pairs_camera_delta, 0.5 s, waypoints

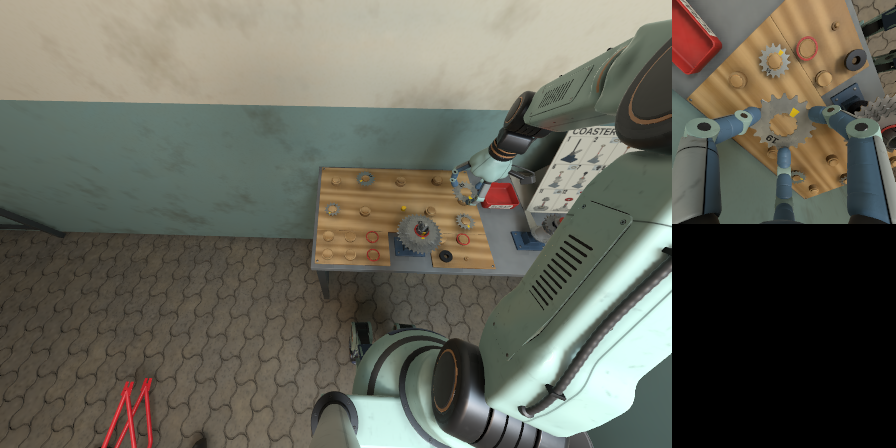R 395 -103 669, 1 45 89, -93 33 -16, 62, tips 0 -38 147, 34 20 147, -33 19 147. Base. Camera 1507, 0 -46 -89

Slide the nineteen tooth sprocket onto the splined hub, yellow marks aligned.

position x=-113 y=+70 z=-57 rotation rx=+0.0 ry=+6.1 rz=+13.1 grip=-15 thumb thumb_x=+0 thumb_y=+7 thumb_z=-1 index index_x=-9 index_y=-5 index_z=-2 middle middle_x=+9 middle_y=-5 middle_z=-3 | base forward=+0 left=+0 turn_left=+0.0
